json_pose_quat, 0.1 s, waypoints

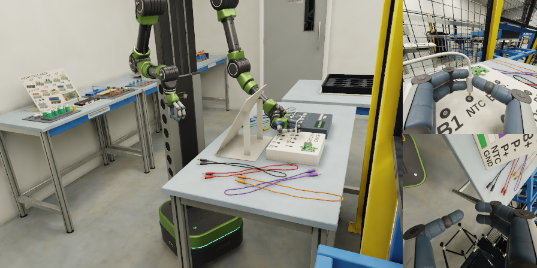R 259 -220 1006, 54 0 -84, 84 0 54, 18, tips 0 -19 130, 12 17 131, -12 17 131. L 651 170 959, 99 -11 -3, -11 -99 -6, 5, tips 0 11 127, 12 -10 129, -12 -11 130. Base. Camera 1572 -923 1505, -79 49 -36, 55 83 -7
{"right": {"position": [0.259, -0.220, 1.006], "rotation": [0.201, 0.679, 0.677, 0.201], "gripper": 0.018, "thumb": [0.000, -0.019, 0.130], "index": [0.012, 0.017, 0.131], "middle": [-0.012, 0.017, 0.131]}, "left": {"position": [0.651, 0.170, 0.959], "rotation": [0.015, 0.716, -0.061, 0.696], "gripper": 0.005, "thumb": [0.000, 0.011, 0.127], "index": [0.012, -0.010, 0.129], "middle": [-0.012, -0.011, 0.130]}, "base": [0.000, 0.000, 0.000]}

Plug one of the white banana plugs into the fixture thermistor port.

{"right": {"rotation": [0.202, 0.677, 0.678, 0.201], "gripper": 0.019}, "left": {"position": [0.650, 0.171, 0.947], "rotation": [0.015, 0.717, -0.061, 0.695], "gripper": 0.000, "thumb": [0.000, 0.005, 0.124], "index": [0.012, -0.006, 0.128], "middle": [-0.012, -0.005, 0.128]}, "base": [0.001, 0.000, 0.000]}
